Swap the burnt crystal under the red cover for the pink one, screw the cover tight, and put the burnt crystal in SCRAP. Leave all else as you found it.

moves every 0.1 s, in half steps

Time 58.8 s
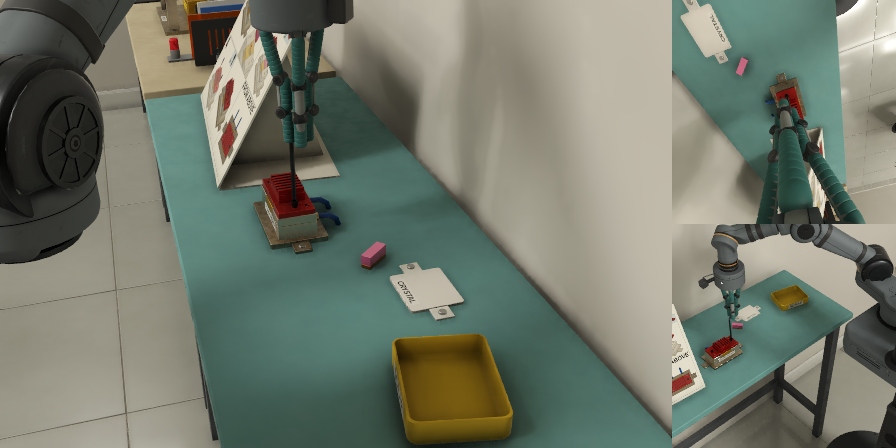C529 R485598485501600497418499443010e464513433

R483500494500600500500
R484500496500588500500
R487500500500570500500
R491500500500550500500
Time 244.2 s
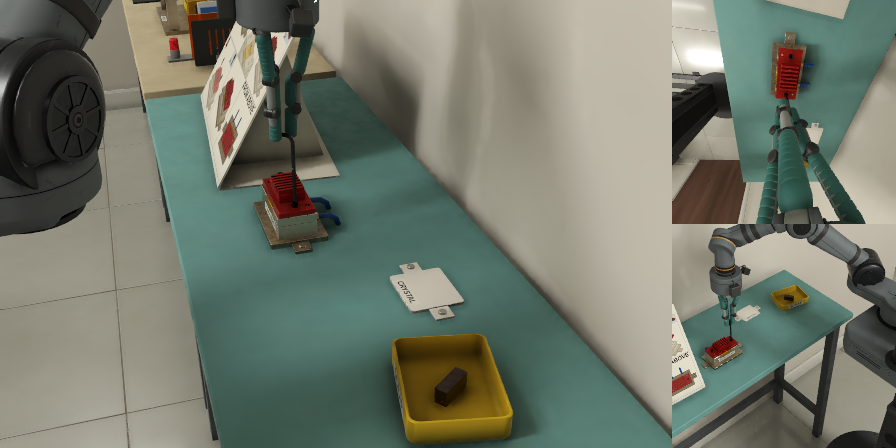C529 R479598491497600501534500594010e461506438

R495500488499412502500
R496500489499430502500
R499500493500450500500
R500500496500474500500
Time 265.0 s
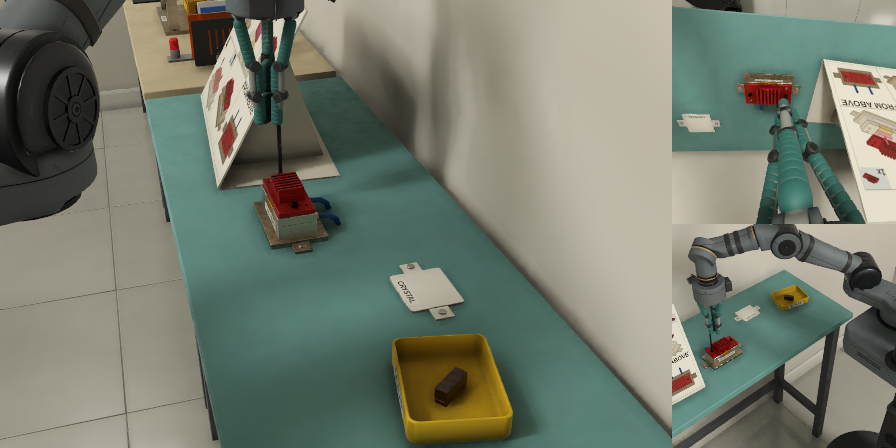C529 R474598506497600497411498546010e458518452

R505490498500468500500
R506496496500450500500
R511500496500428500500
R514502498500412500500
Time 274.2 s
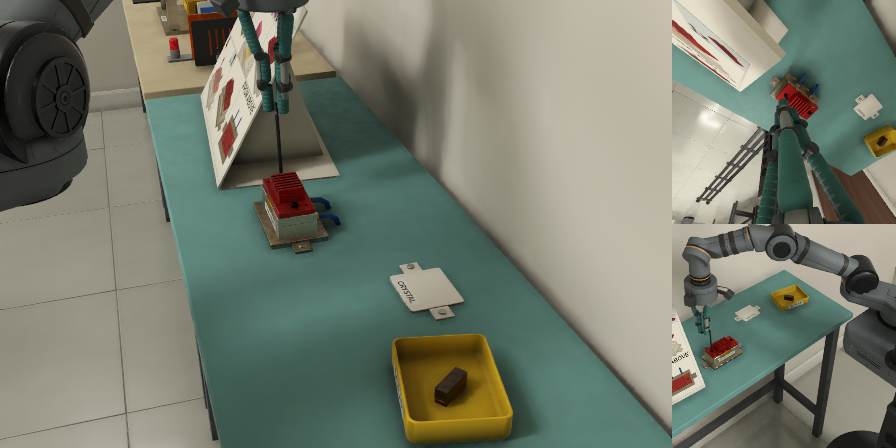C529 R476598514500600503597499524010e456517456

R485498495499390502500
R487500491499390502500
R488502487499392502500
R491500487500400500500e500498491
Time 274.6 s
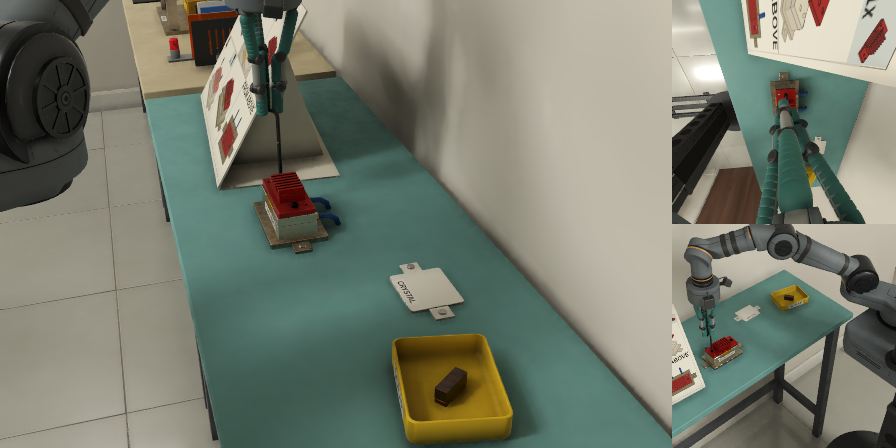C529 R473598512498600502548500588010e456516456

R496498487502412501500e504500491
R496500489499430502500
R499500493499450502500
R499500497500474500500
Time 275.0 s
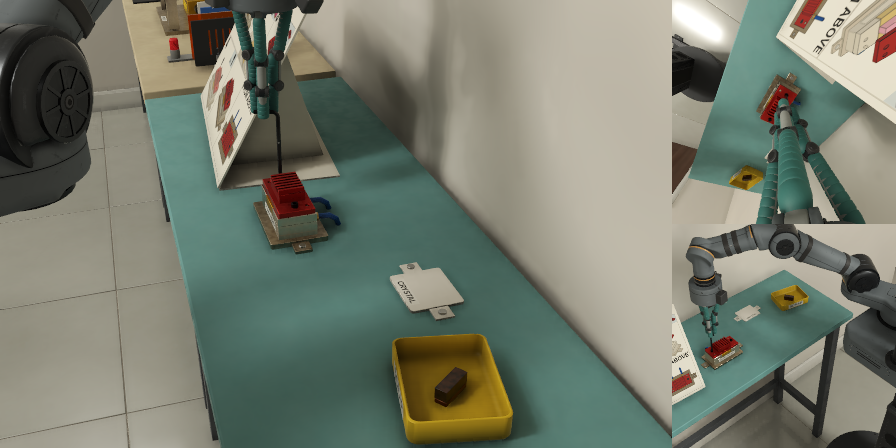C529 R472598510496600500496500600010e456516454

hold
R500500500500498500500
R500500500
hold
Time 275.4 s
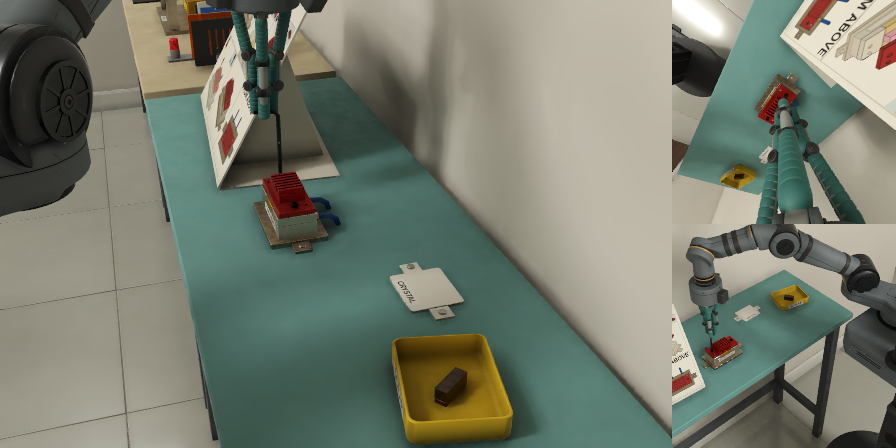C529 R472598510496600500492500600010e456516454

R500500500
R500506500
R500510500
R500508500
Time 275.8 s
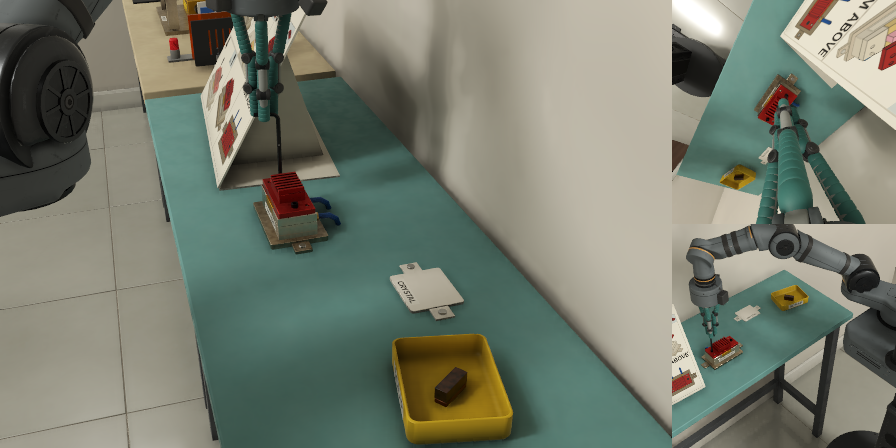C529 R472599510497600500492499600010e456516454

hold
hold
R501502503500524500500
R501502507500550500500
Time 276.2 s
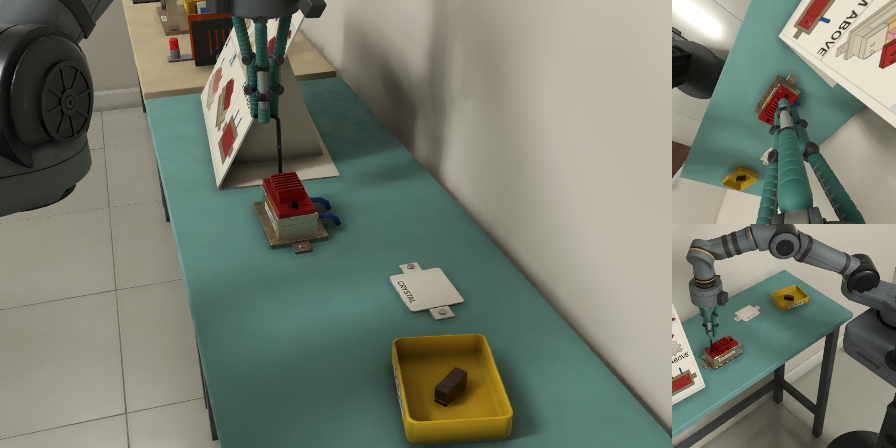C529 R472599510497600501499499600010e456517454

R504502511500572500500
R506502514500588500500
R509502513498600499500
R512502513499608497500
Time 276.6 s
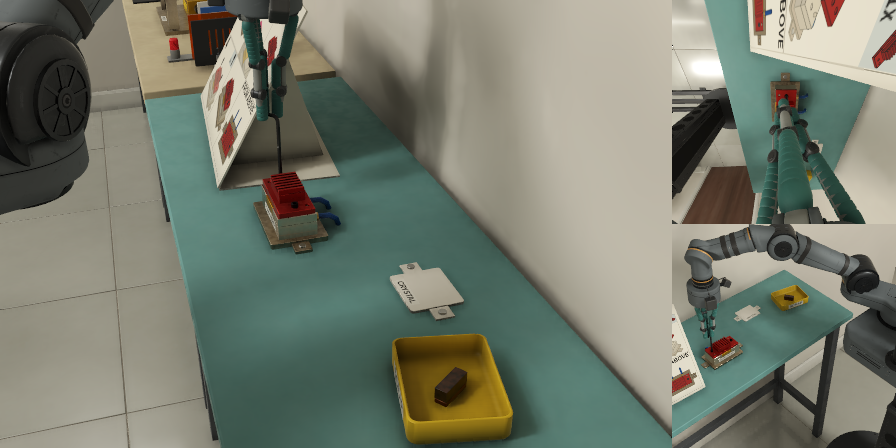C529 R473599513497600502559500581010e456518456

R515500510501610498500
R517500506501610498500
R517500502500612500500e507510499
R516500499500612500500
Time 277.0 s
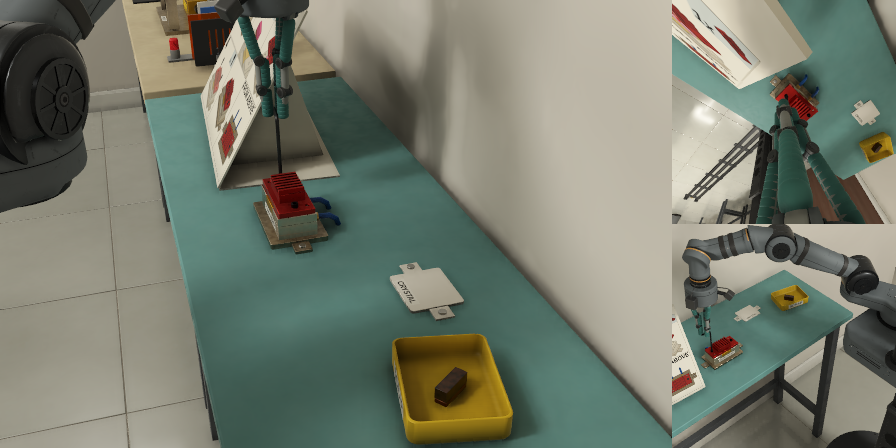C529 R477599514500600503600500510010e457519457

R516500495501610498500
R515500492499610497500
R513500491498610499500
R511500487500610500500
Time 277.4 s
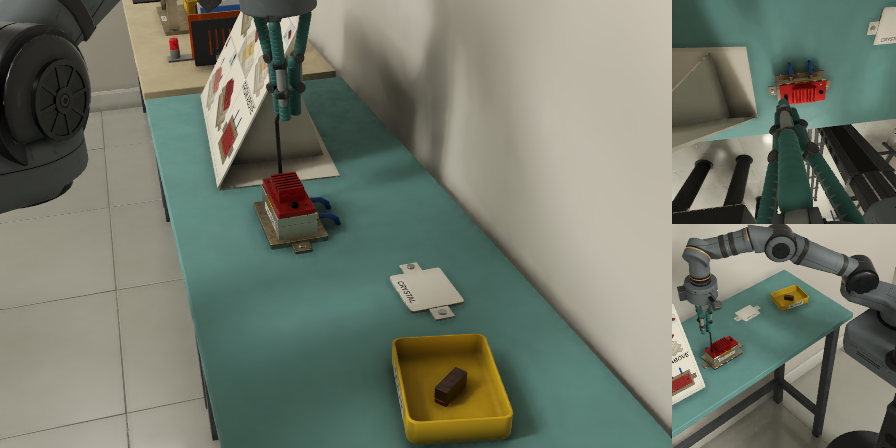C529 R480599513502600501574499433010e458519457

R507500486501610498500
R504500484501612498500
R501500485498612499500e503502495
R496500485498610499500e502504492
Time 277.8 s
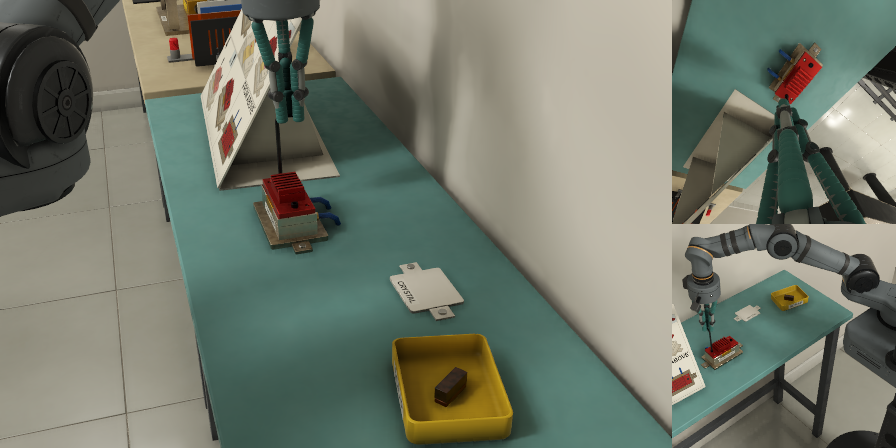C529 R481600509503600500499500400010e459518455

R494500486500612500500e502498492
R492500485500612500500
R488500487500612500500
R484500492498610499500
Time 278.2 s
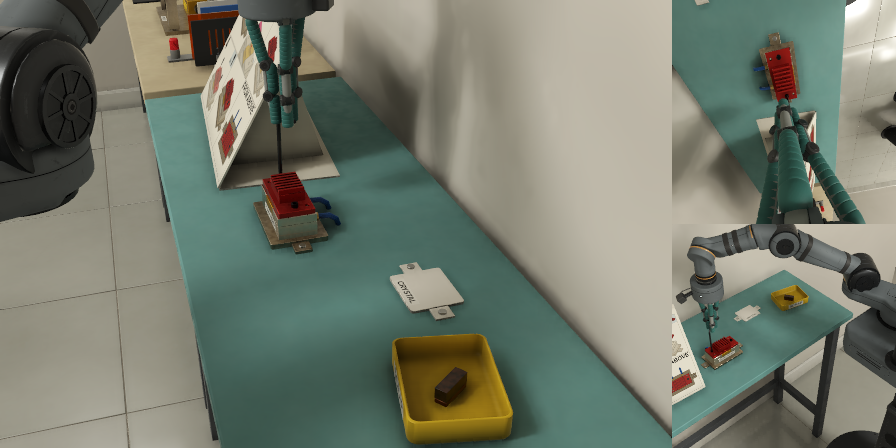C529 R479600506502600498425500434010e459517453

R482500496498610499500
R483500498500610500500
R484500501500602500500
R487500504500590500500
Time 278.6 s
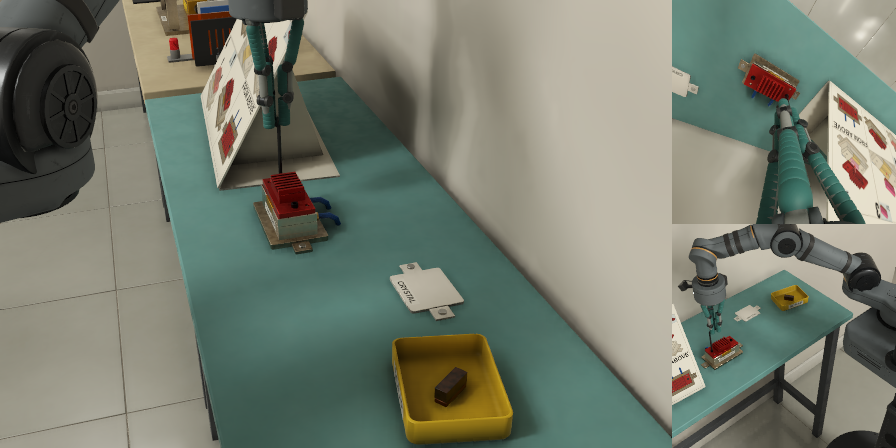C529 R476600505499600497400500509010e458517452

R491500504500570500500
R494502504500550500500e502508496
R496502503500528500500
hold
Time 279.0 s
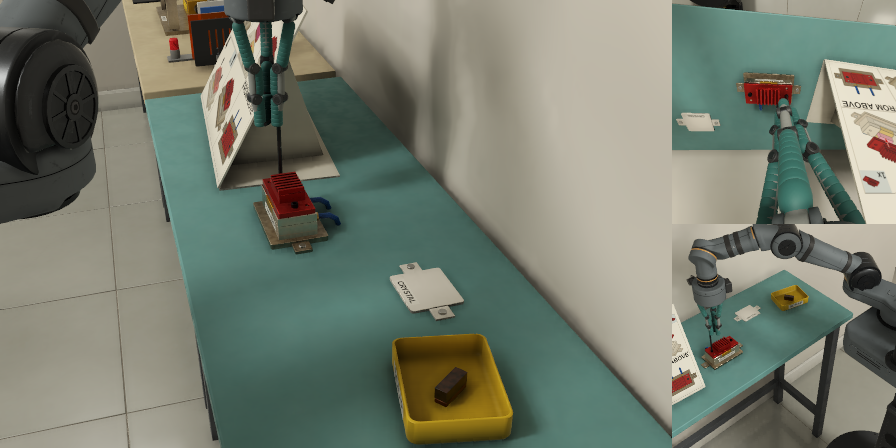C529 R474600506498600498412500547010e458518452

hold
R502494501500492500500
R504488500500482500500
R505488498500466500500
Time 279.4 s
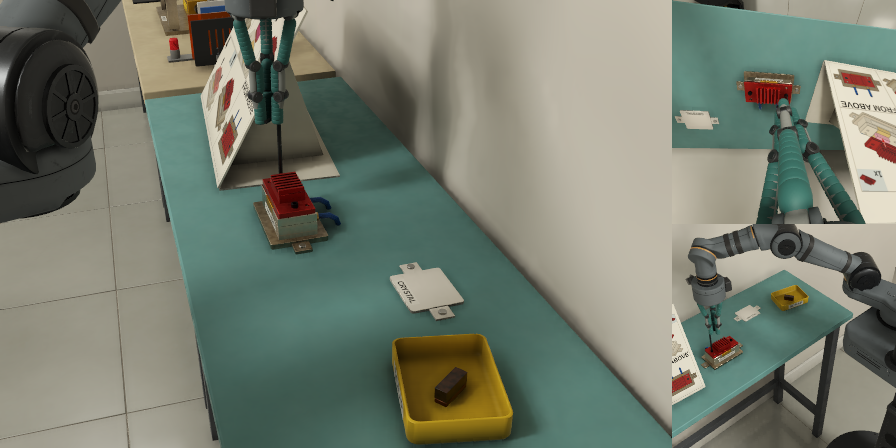C529 R474598506498600497409500542010e458517452

R506496496500448500500
R511500496500428500500
R514500498500412500500
R515500501500402500500
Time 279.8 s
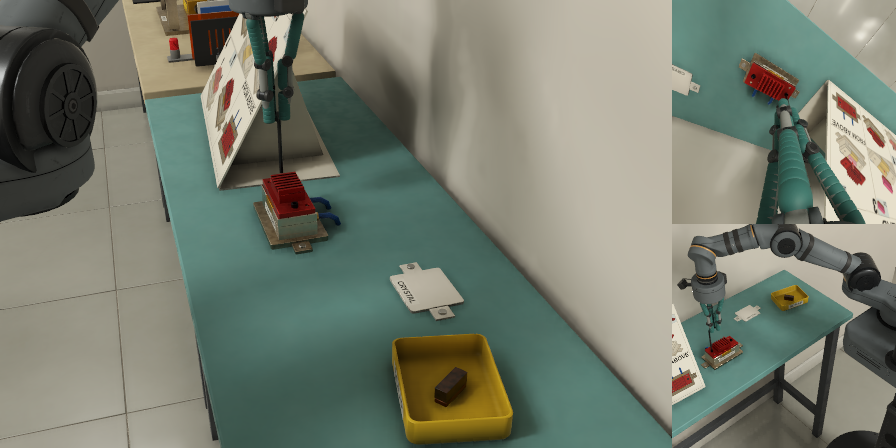C529 R477598506500600497400500491010e458516453

R514500503500394500500
R515500505500392500500
R513500509500392500500
R512500513500390500500
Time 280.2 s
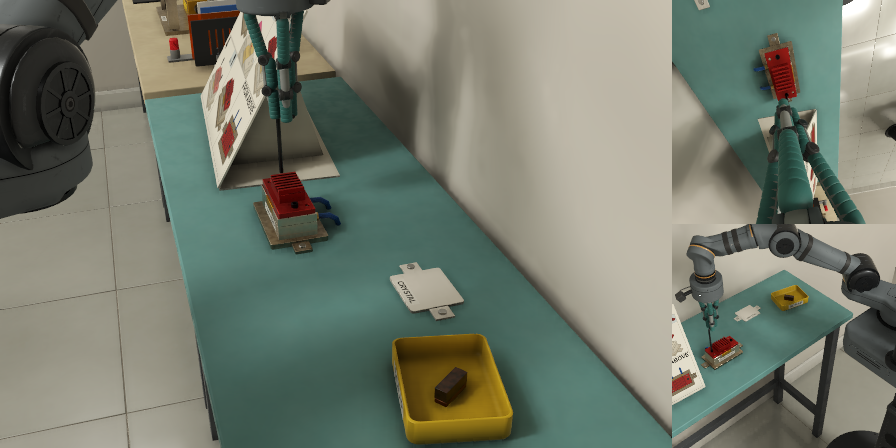C529 R480598507503600498438500422010e458516453

R509500513500390500500
R505500516500390500500
R503500517501390503500
R498500517501390503500
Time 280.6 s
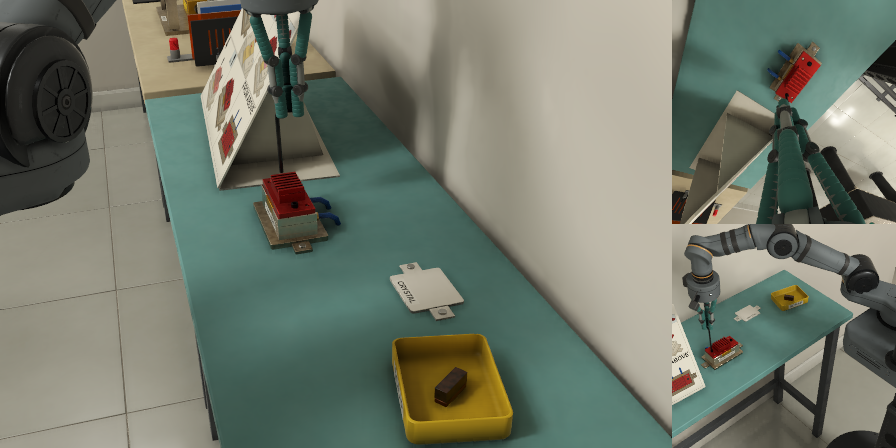C529 R481598510504600500516500401010e458517455

R496500516500392500500
R493500514500392500500
R489500513500390500500
R487500509502390501500
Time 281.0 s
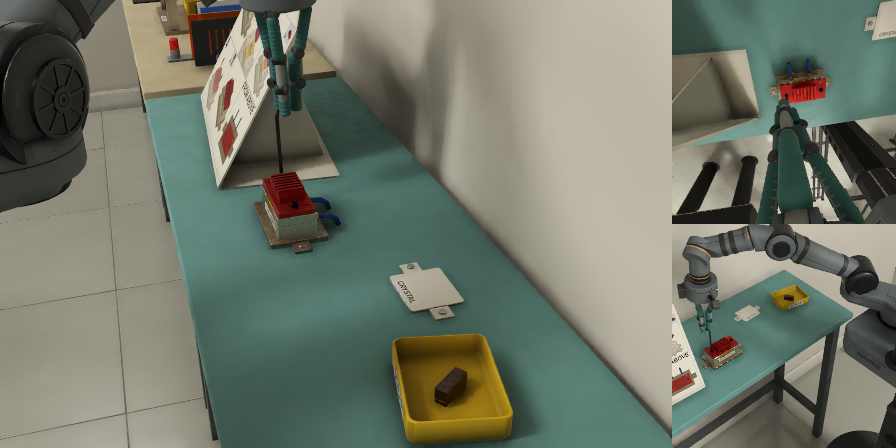C529 R479598513503600503584499445010e457518456

R486498506501390503500
R485498504499390502500
R484500501500390500500e500506500
R483500498500390500500
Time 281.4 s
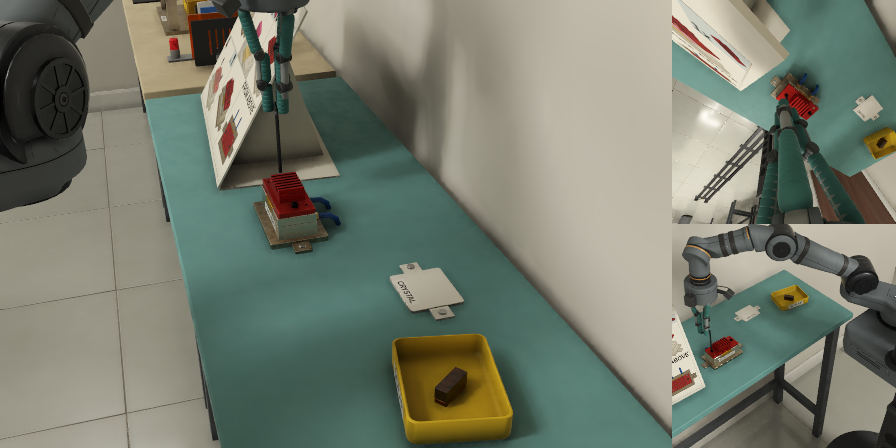C529 R476598514500600504597499525010e457518456

R486500493499392502500
R486500488499390502500
R488500487500392500500
R493500487502400501500
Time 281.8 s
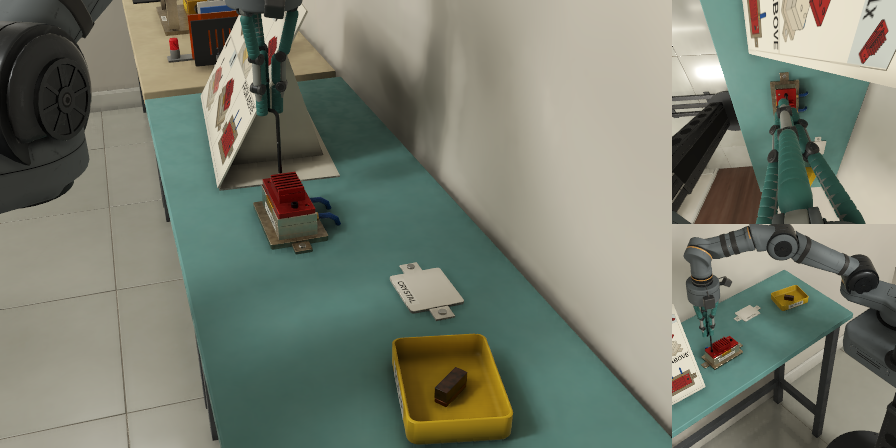C529 R473598512497600502547500588010e456517455

R493500487499410502500
R496500489499430502500
R498500495500450500500
R500500496500474500500
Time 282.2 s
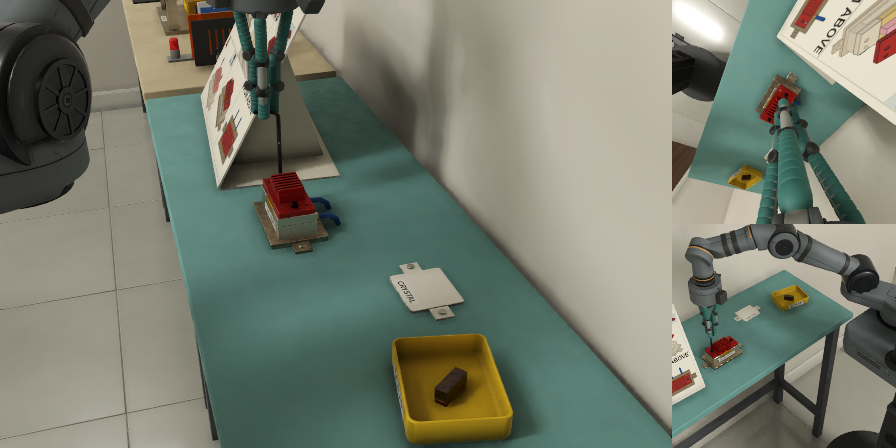C529 R472598510496600500495500600010e456516455

R499500497500492500500
R500500500
hold
hold
R500506500
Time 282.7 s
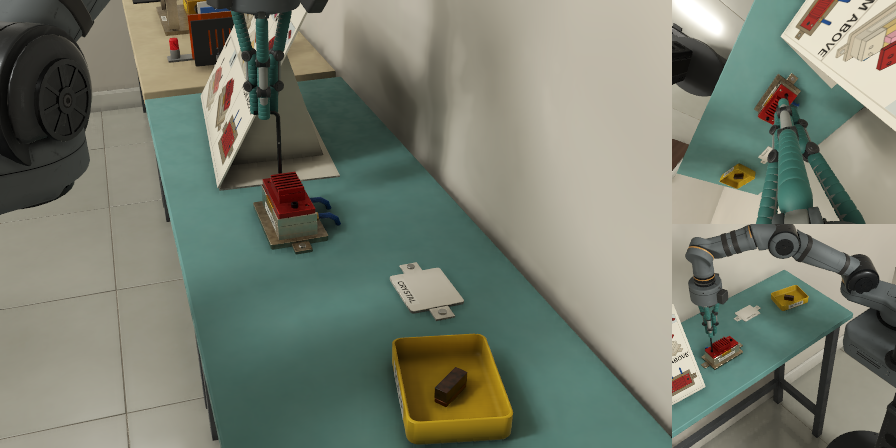C529 R472598510496600500491500600010e456516455

R500512500
hold
hold
hold
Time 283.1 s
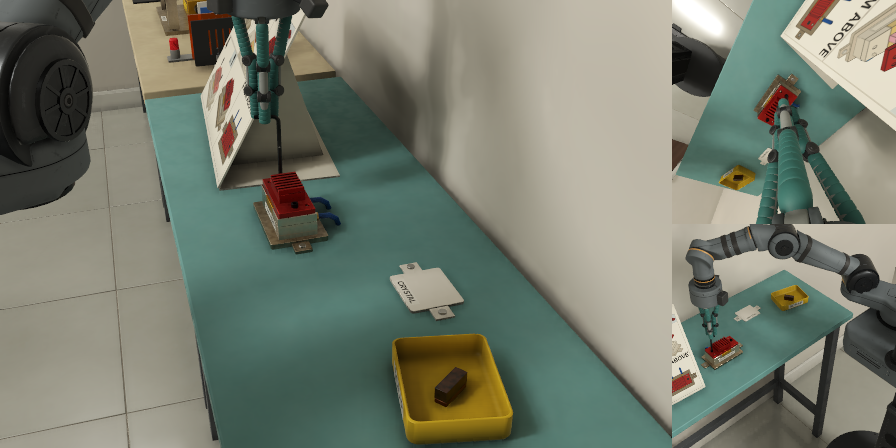C529 R472599510496600500491500600010e456516455

R500500504501522498500
R501502507501548498500
R504502511500572500500
R507502513500590500500
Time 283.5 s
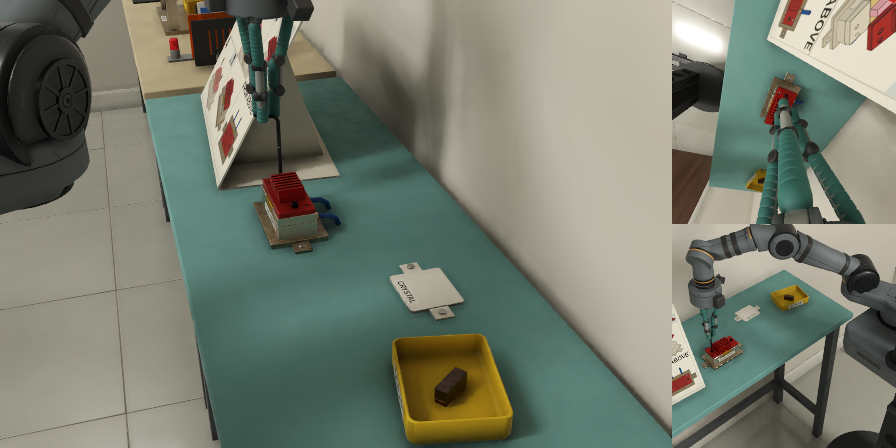C529 R472599511497600501524499597010e456517455

R509502513500602500500
R512502513500608500500e505514503
R515502510500612500500
R517502506501612498500
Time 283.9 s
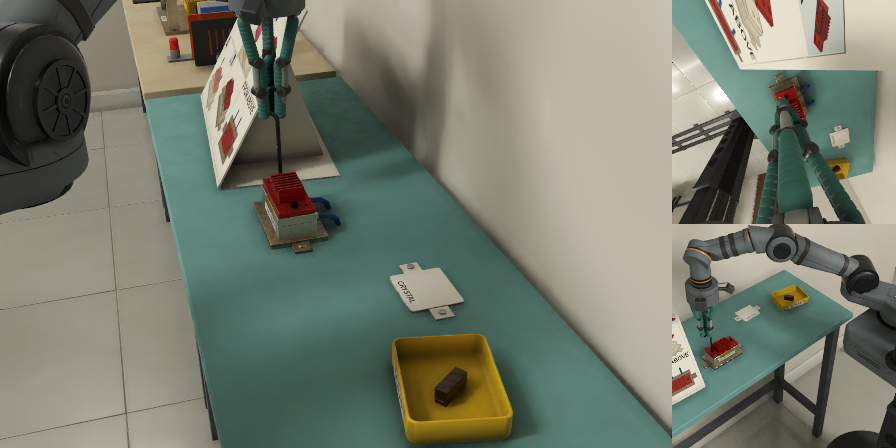C529 R475600514498600503586500550010e457519457

R517502502501612498500
R516502499498610499500
R517500497498612499500
R514500494498610499500
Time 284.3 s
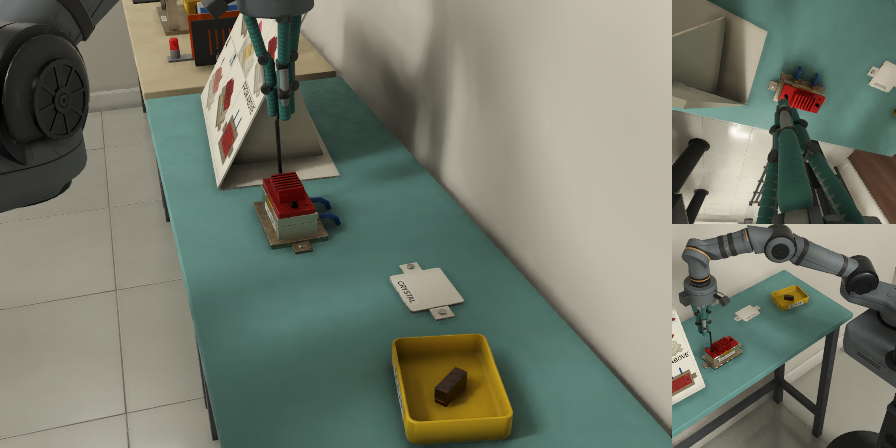C529 R479600514501600502595500469010e458520457

R513500488501610498500
R511500487501610498500
R507500486500612500500e506502492
R505500485498612499500
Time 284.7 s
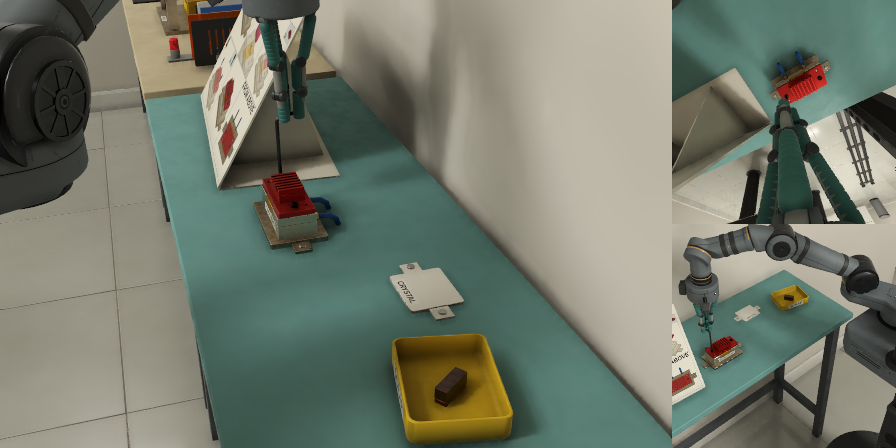C529 R481600511503600501540500408010e459519455

R501500485498610499500
R496500485499610497500
R492500485499612497500
R489500486500612500500
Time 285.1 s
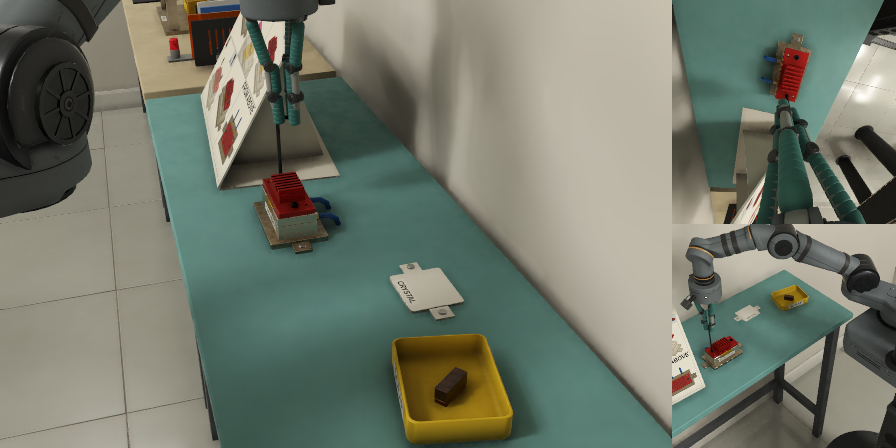C529 R480600508503600498458500409010e458517454

R488500487500612500500
R487500491500610500500e501502494
R484500496500610500500
R483500498500610500500
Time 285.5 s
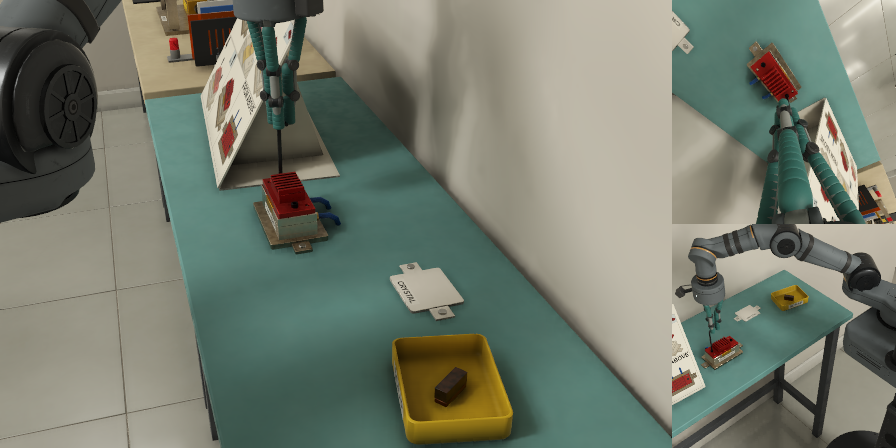C529 R477600505501600497404500470010e458517452

R483500503500602500500
R487500504500590500500
R491500504500572500500
R494500504500552500500
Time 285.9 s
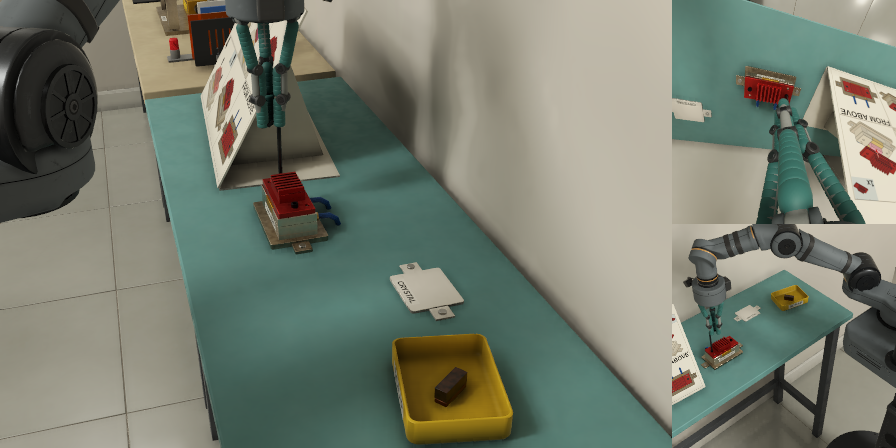C529 R474600506499600497407500537010e457517452

R496500503500526500500
R499500502500508500500
hold
hold
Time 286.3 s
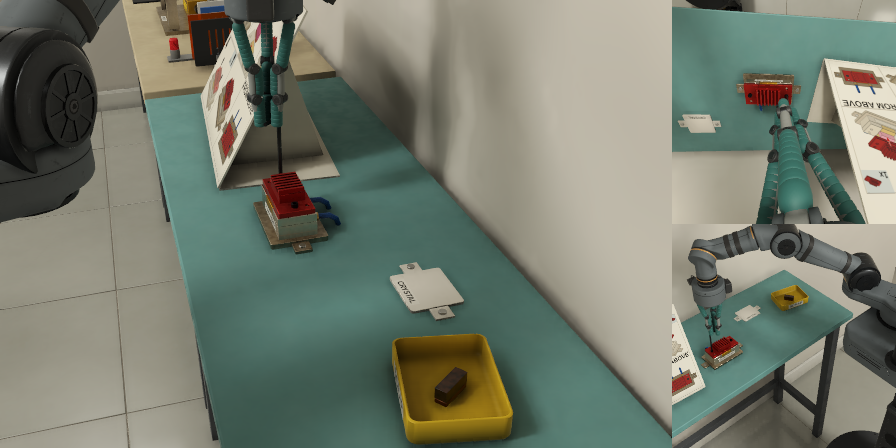C529 R474600506498600497412500548010e457517453

R503494499500492500500
R505488498502482501500
R505490498500466500500
R506496496500450500500
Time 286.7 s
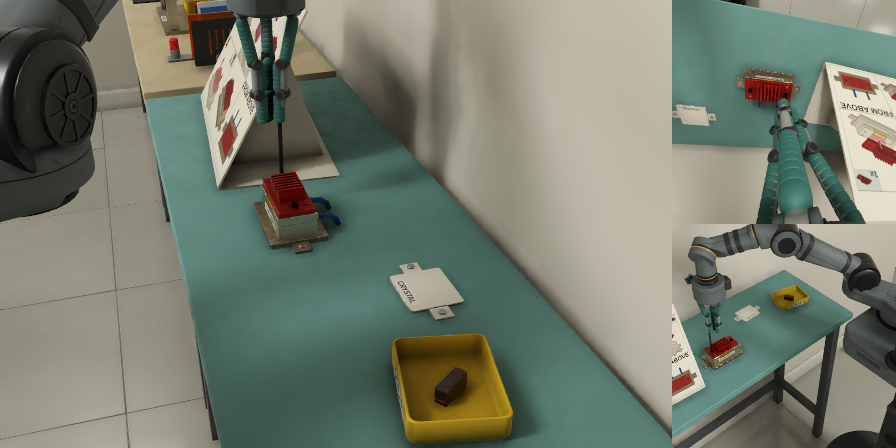C529 R475598506498600497406499535010e458516453

R510498498500430500500
R514500498500412500500
R516500499500400500500
R514500503500394500500
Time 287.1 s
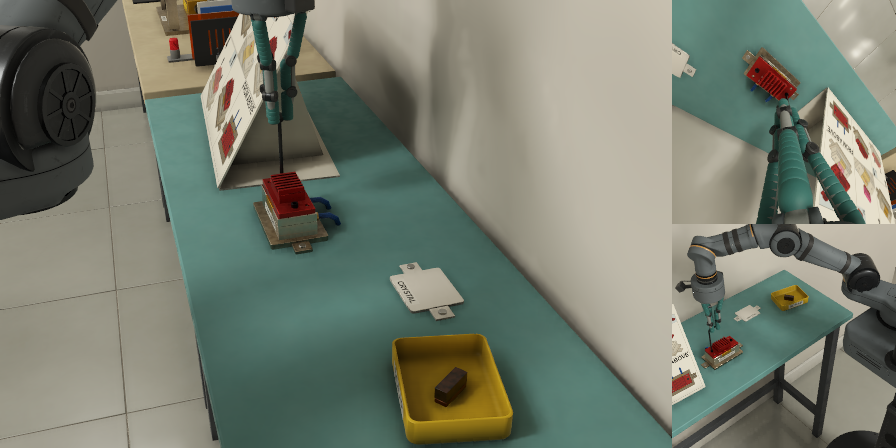C529 R478598506501600497404500473010e458516453

R514500507500392500500
R513500509500390500500
R510500512500390500500
R509500513502390501500
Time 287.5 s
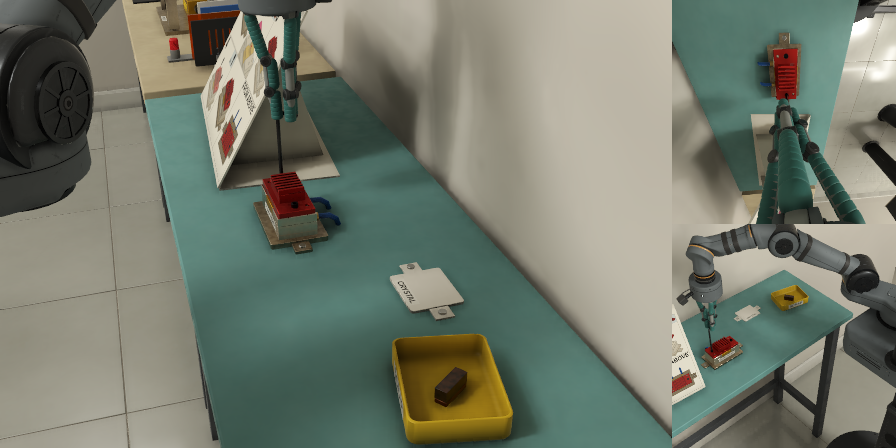C529 R480598508503600498455500411010e458516454

R506500514501390503500
R503500517499392502500
R498500517500392500500
R495500515500390500500
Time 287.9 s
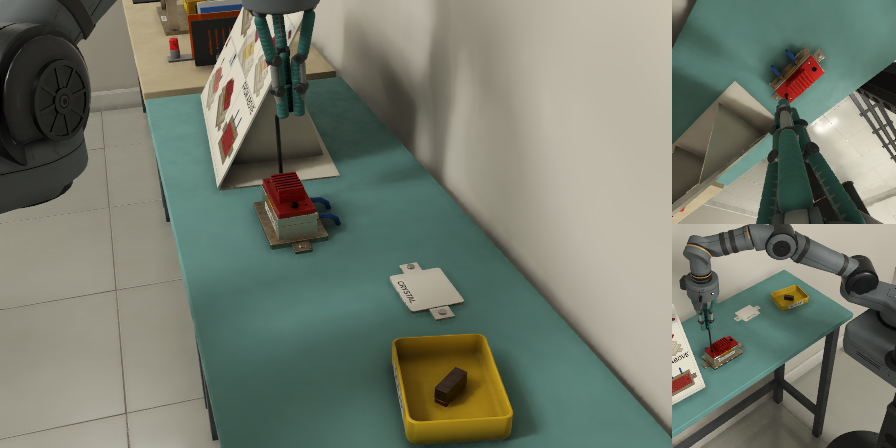C529 R481598511503600500535499406010e458518456

R493498514502390501500
R489500513502392501500
R488500510500390500500
R486500506500390500500e501508503
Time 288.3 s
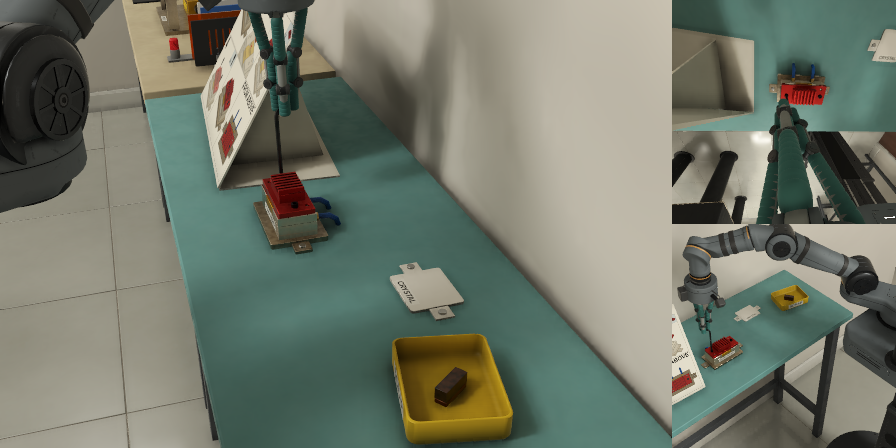C529 R479598514502600503593499464010e457518456

R485500504499390502500
R485500499499390502500
R484500496501392503500
R482500496502390501500
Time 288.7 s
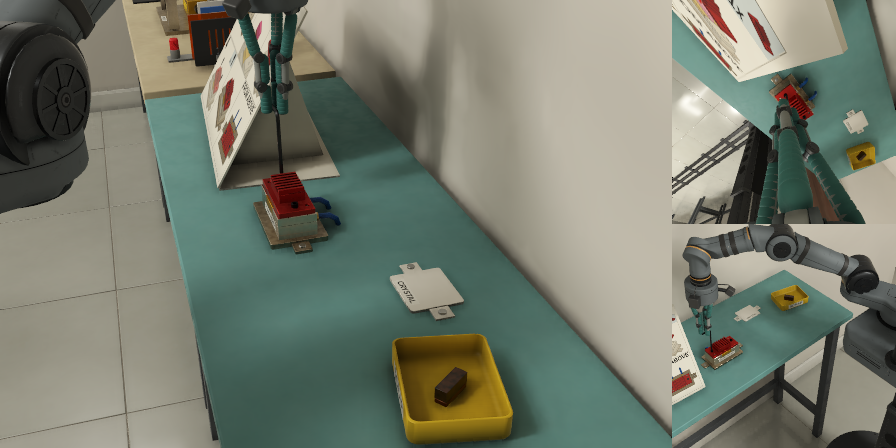C529 R475598514499600503590500544010e457518456

R487500491500390500500
R488500487500392500500
R490500488499400502500
R495500488499410502500
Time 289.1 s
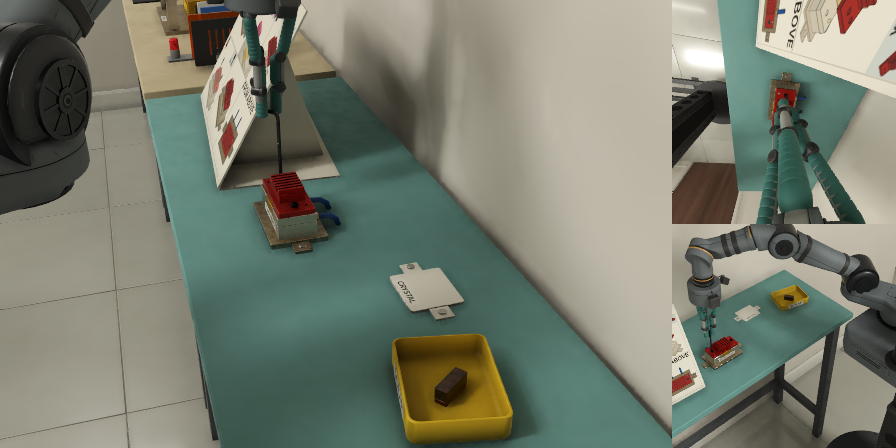C529 R473598512497600502530499595010e456516455

R498500490500430500500
R497500492500452500500
R498498495500474500500
hold
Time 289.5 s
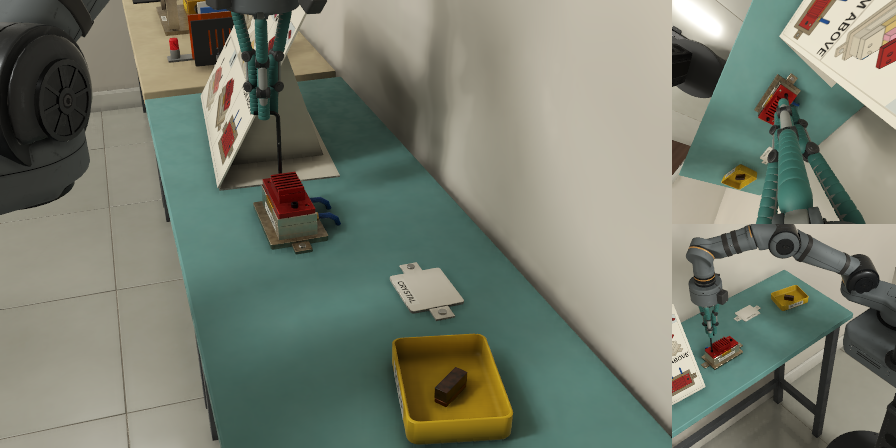C529 R472598510496600500492499600010e456515455

hold
R500500500500500500500
R500502500
R500508500
R500512500
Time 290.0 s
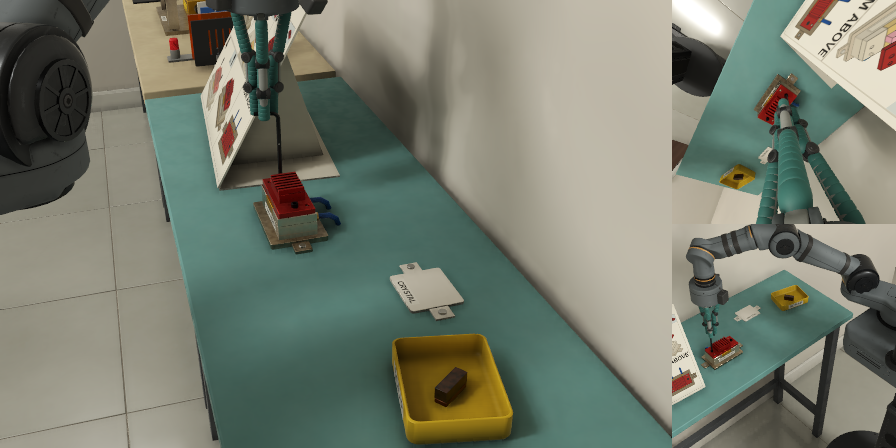C529 R472599510497600500491500600010e456516455

hold
R500502500
hold
hold
R500502504500522500500
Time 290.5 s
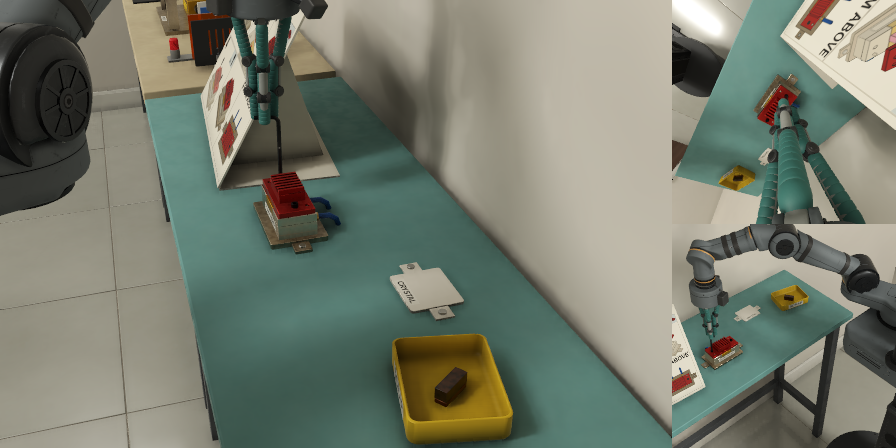C529 R472600510497600500491499600010e456516455

R503502508500548500500
R504502511500572500500
R507502513501590498500
R509502513499602497500e500512504
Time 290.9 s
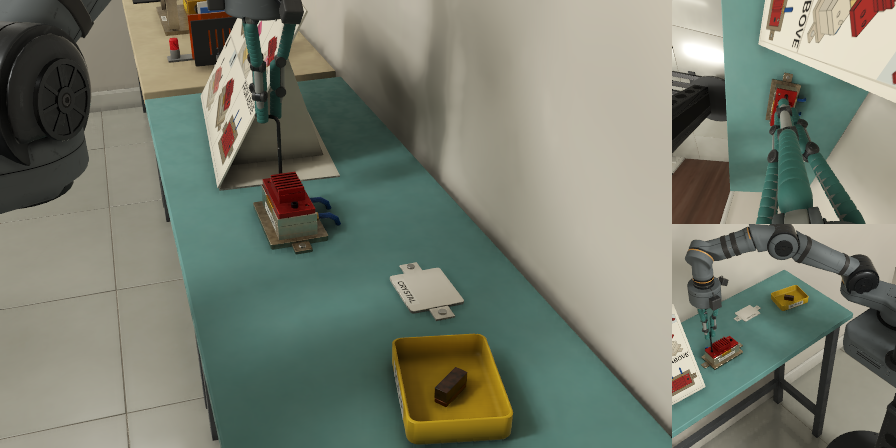C529 R473600512497600502541499591010e456517456

R512502513498608499500
R515502510500610500500
R517502506501612498500
R517502502501610498500
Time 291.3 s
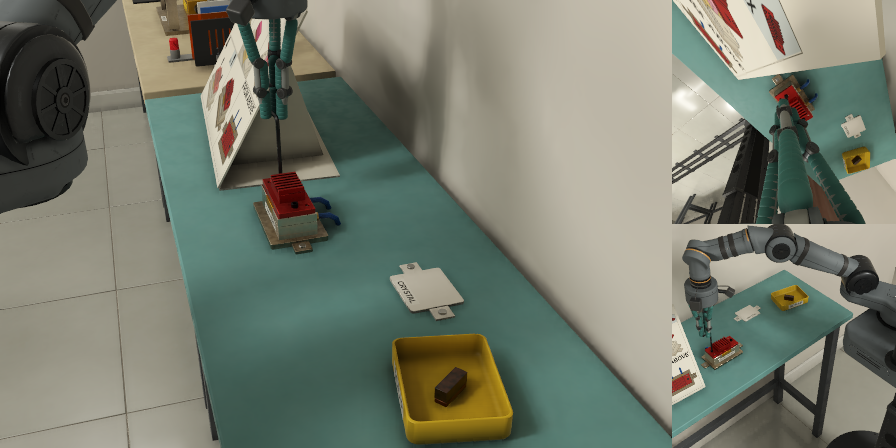C529 R476600514499600503595500531010e457519457

R516500499501610498500
R517502497500612500500
R516502495500612500500
R513502491500610500500e507502495
